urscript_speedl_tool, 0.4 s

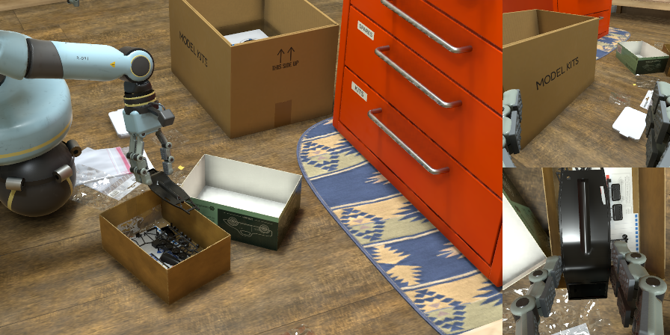R -175 982 1395, 18 94 -28, -77 -5 -64, 46. L -396 880 2090, 82 7 -56, -56 0 -83, 104. Camera 1145, 1 57 82, 100 -2 0

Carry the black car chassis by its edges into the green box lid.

speedl(in_tool([0.039, -0.209, 0.015, 0.24, 0.02, -0.67]), a=5) # right
rq_move(155) # right
speedl(in_tool([0.000, 0.000, 0.000, 0.00, 0.00, 0.00]), a=5) # left
rq_move(0) # left
